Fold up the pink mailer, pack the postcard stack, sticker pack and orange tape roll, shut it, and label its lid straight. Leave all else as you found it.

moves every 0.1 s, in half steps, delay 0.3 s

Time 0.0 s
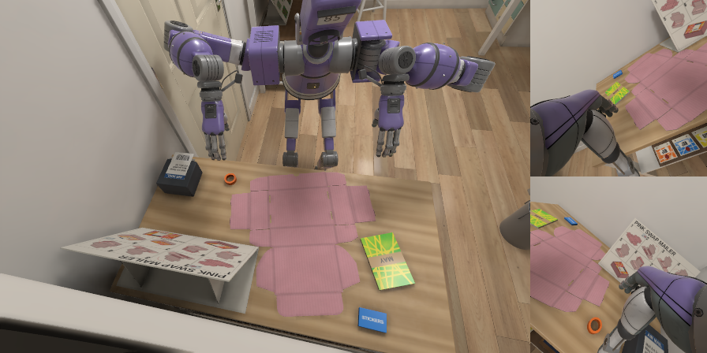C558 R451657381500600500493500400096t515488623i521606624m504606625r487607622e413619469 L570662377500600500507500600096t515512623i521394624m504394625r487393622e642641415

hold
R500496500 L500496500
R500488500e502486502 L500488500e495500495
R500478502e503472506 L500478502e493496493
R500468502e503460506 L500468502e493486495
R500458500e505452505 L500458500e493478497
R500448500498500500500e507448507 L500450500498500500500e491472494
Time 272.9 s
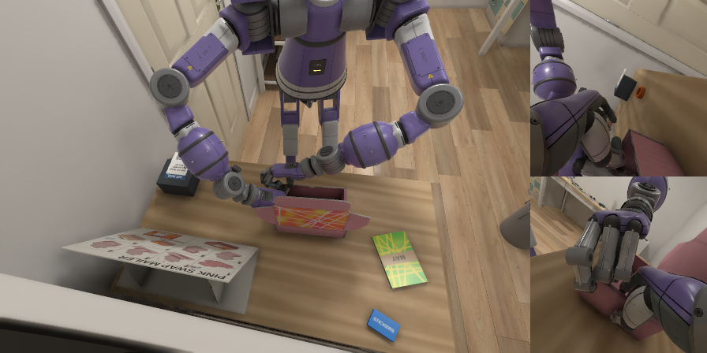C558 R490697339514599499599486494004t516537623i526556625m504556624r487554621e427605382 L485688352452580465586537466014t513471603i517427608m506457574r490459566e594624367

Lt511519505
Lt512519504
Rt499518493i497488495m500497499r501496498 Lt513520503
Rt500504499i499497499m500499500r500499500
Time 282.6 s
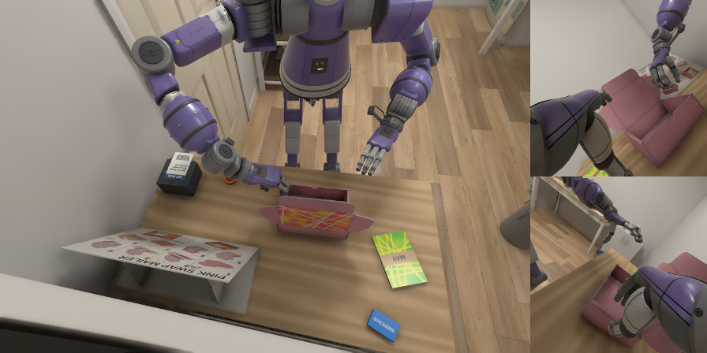C558 R487676348514599498598486487035t515522624i521572625m504572625r487573622e420592397 L557672358462577448545564562096t515537606i521370607m504369608r487369604e627652460

B479532428
B481530432
B484524443
B487519456
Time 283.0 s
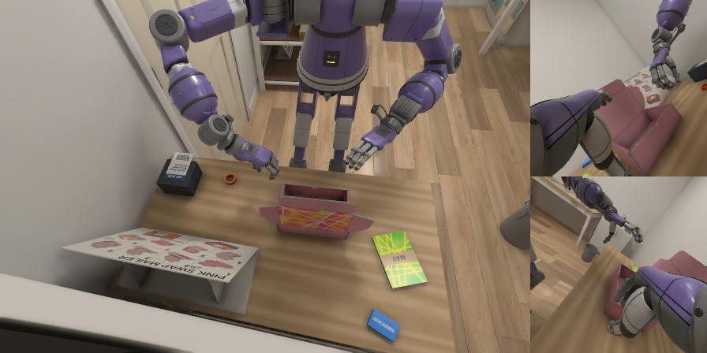C558 R481676370513599495593486465035t515522624i521572625m504572625r487573622e427592434 L551672363452577458558564550096t515537606i521370607m504369608r487369604e643652445

B491512471
B496506486
B500504491
B503508484
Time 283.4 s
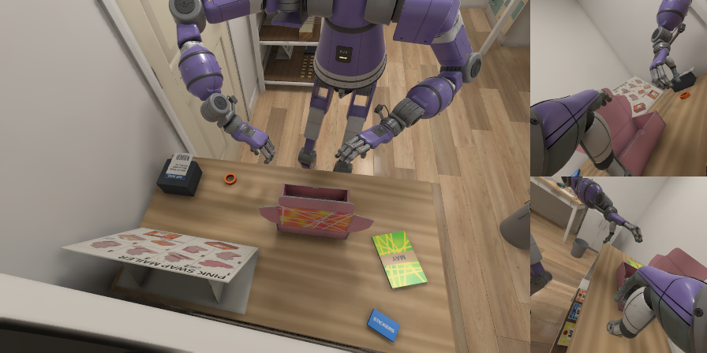C558 R479676383512599493587486453035t515522624i521572625m504572625r487573622e435592454 L548672366446577465564564542096t515537606i521370607m504369608r487369604e650652435

B504516470
B506523457
B507529447
B508532439
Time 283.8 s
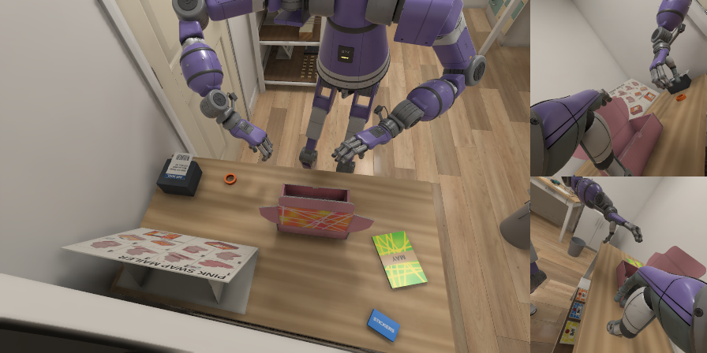C558 R477676385512599493585486449035t515522624i521572625m504572625r487573622e437592458 L545672365445577468566564538096t515537606i521370607m504369608r487369604e651652429

B509534436
B509534434
B509533437
B508531440
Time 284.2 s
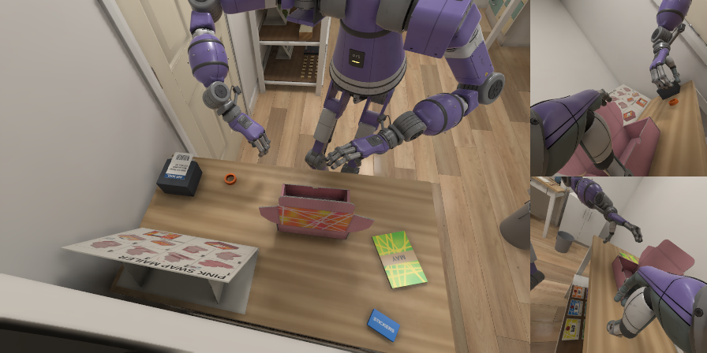C558 R476676390511599491576486437035t515522624i521572626m504572625r487573622e445592467 L540672360440577476571564528096t515537606i521370607m504369608r487369604e654652412

B507526450
L498500502 B506521458
B504515471
B502508485
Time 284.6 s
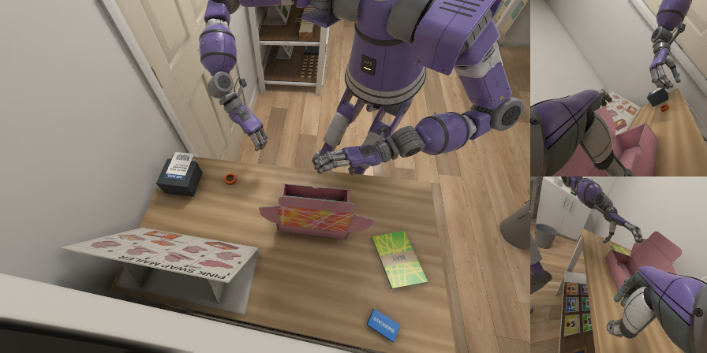C558 R475676397509599489562486423035t515522624i521572625m504572625r487573622e461592480 L532672355437577488575564514096t515537606i521370607m504369608r487369604e653652380

hold
hold
hold
hold
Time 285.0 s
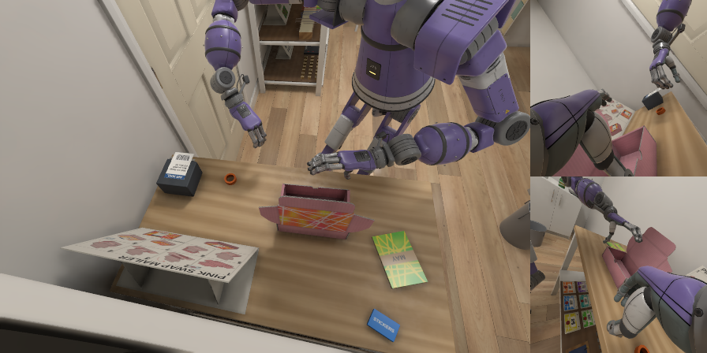C558 R475676399508599489558486420035t515522624i521572625m504572625r487573622e465592483 L529672354436577492576564510096t515537606i521370607m504369608r487369604e651652373

hold
L534490496503500485500t500496503i500503503m500504503r500503503
L567482489509502472500t500491508i500509508m500509508r500509508
L575478476512502465500t500488510i500512510m500512510r500512510
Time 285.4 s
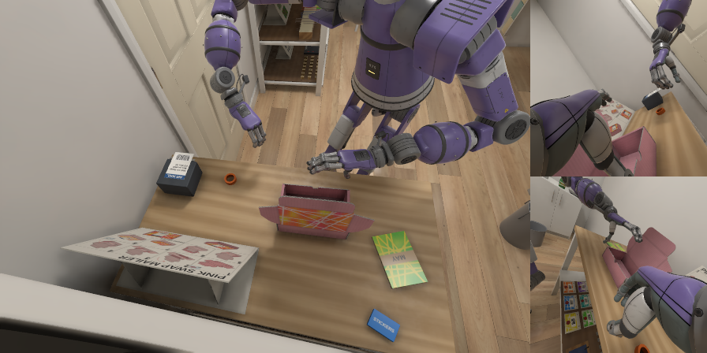C558 R474676399508599489558486420035t515522624i521572625m504572625r487573622e465592483 L529672354436577492576564510096t515537606i521370607m504369608r487369604e651652373

L568480463512502465500i500513509m500512509r500512509
L575486457508502468500t500493505i500507505m500506504r500506504
L589492455507502470500t500495503i500505503m500505503r500505503e553380459
L595498452508502476500t500496502e547380481
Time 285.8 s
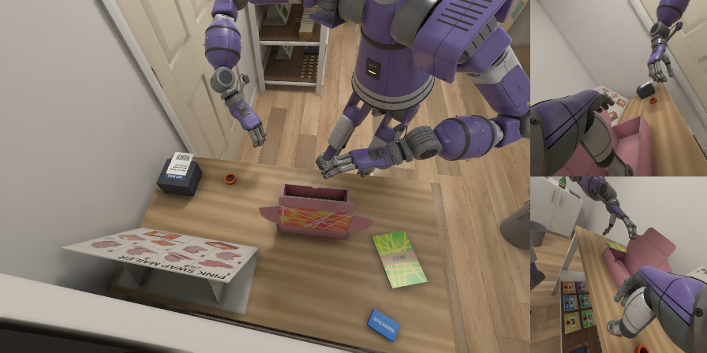C558 R474676399508599489558486420035t515522624i521572625m504572625r487573622e465592483 L544669350455589498588545513096t515526615i521382617m504381618r487381614e661638364

L593502444507500480500t500499501i500505502m500503501e540406505
L584506435505500483500t500505496i500501500m500501500e527456523
L580506426503500483500t500502499i500499500e517500535
L577504424503502483500t500495501i500501500m500501500e506510523
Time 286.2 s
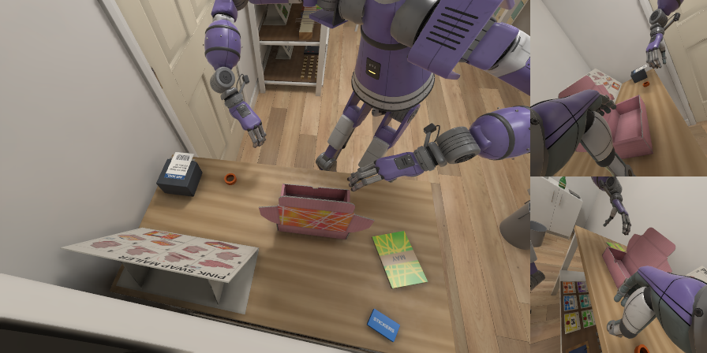C558 R474676399508599489558486420035t515522624i521572626m504572625r487573622e465592483 L561668342470595504595530513096t515520619i521387620m504386621r487386617e669619358

L573506423505500483500t500483506i500508503m500504501
L560512418505500485500t500498501i500499500m500499501
L544520410503500485500t500498501i500501501m500500501
L511528408502500487500t500507498i500495498m500497500
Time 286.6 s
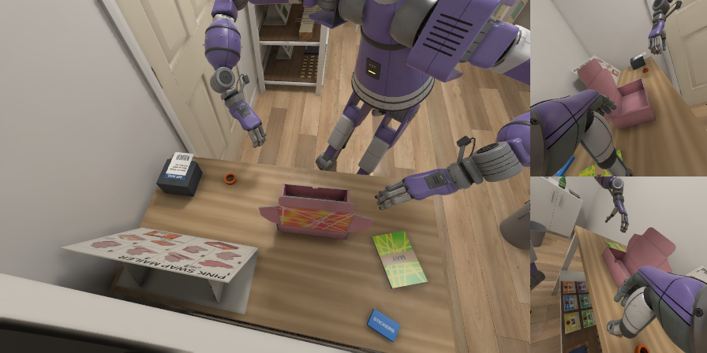C558 R474676399508599489558486420035t515522624i521572626m504572625r487573622e465592483 L578669328481598507597518514096t515519619i521389620m504387621r487386617e673614364

L483536410502500491500e452480409
L461540410501500494500e438470398
L457538421501500496500e434464407
L472520450
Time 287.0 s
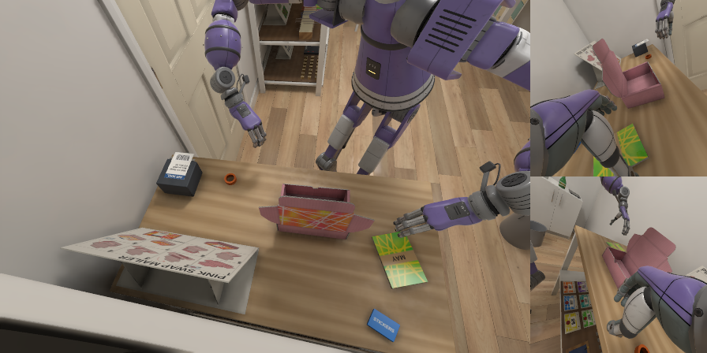C558 R474676399508599489558486420035t515522624i521572626m504572625r487573622e465592483 L585674309490599510599508514096t515517620i521389621m504387622r487386617e669613355

L492508479498498498500
hold
L500500502498500500500
hold
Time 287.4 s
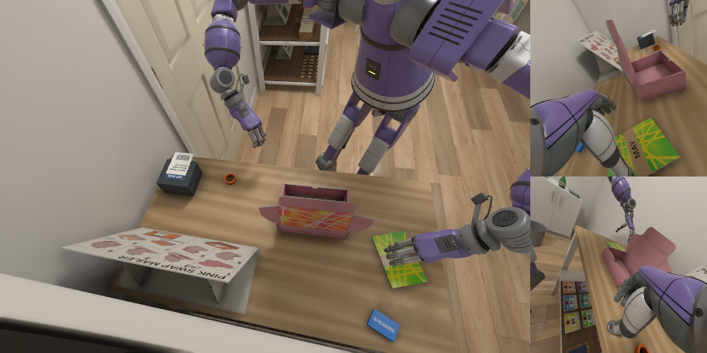C558 R474676399508599489558486420035t515522624i521572626m504572625r487573622e465592483 L578680296493599511599505514096t515519619i521387620m504386622r487386617e657607337

hold
L496526501
L493552503500498500500
L493564503e467482467
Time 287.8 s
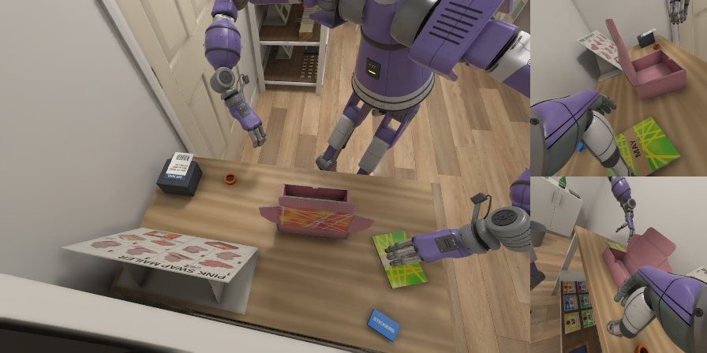C558 R474676399508599489558486420035t515522624i521572625m504572625r487573622e465592483 L578680296493599510599506514096t515519619i521387620m504386622r487386617e657607337

L498562500500498500500e471494475
L502556498e482526491
L500552498
L498548502
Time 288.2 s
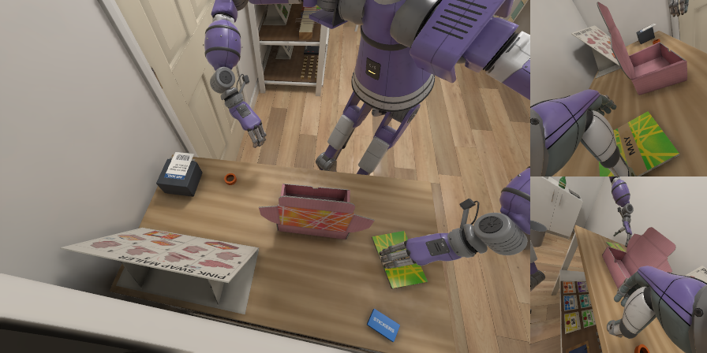C558 R474676399508599489558486420035t515522624i521572625m504572625r487573622e465593483 L577692296493599511599505515096t515519619i521387620m504386622r487386617e652605331

L498540502
L498522502
L500508502
hold
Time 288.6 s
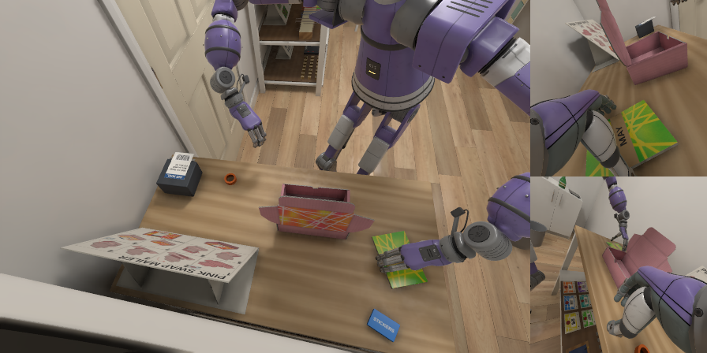C558 R474676399508599489558486420035t515522624i521572625m504572625r487573622e465592483 L577701296493599511599506515096t515519619i521387620m504386622r487386617e651613333

Lt500497501i500502501m500504501r500502501
Lt500494503i500505503m500506503r500504503
Lm500506503r500504503
Li500505503m500505503r500505503
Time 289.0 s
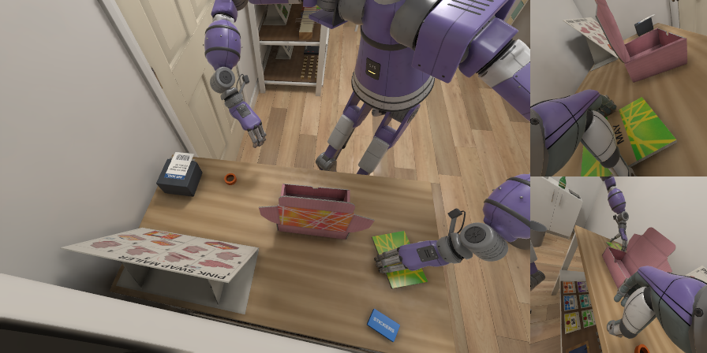C558 R474676399508599489558486420035t515522624i521572625m504572625r487573622e465592483 L577702296493599511599505515096t515520619i521387620m504386622r487386617e650616334

Lt500494503i500505503m500505502r500506502
Li500505502m500506501r500506501
L500504500t500493503i500506502m500507501r500505500
Lt500492503i500499500r500505500
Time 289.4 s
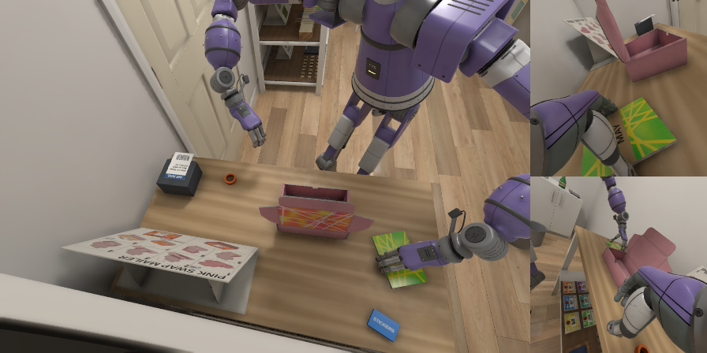C558 R474676399508599489558486420035t515522624i521572626m504572625r487573622e465592483 L577702296493599511599505515096t515517621i521392623m504391625r488391621e650616334

Lt500492503m500506500r500505500
Lt500497501r500506500
Lm500505500r500501500
Lm500506501
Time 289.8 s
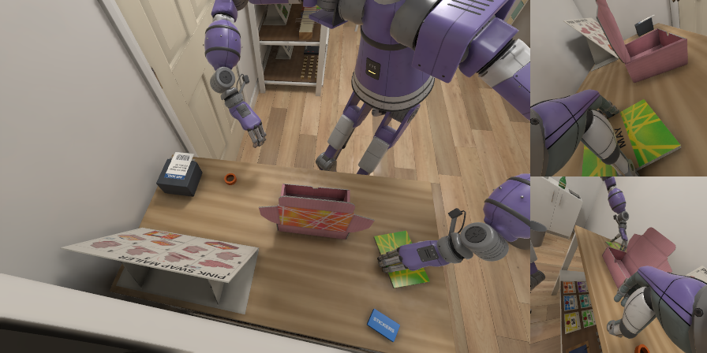C558 R474676399508599489558486420035t515522624i521572625m504572625r487573622e465592483 L577702296493599510599505515096t515515622i521397625m504396625r488399621e650616334

hold
Lm500506500
hold
L502506502500498500500i500501500m500501500r500501500
Lt500488504i500505502m500502501r500502501
Lt500479505i500508502m500505501r500503501
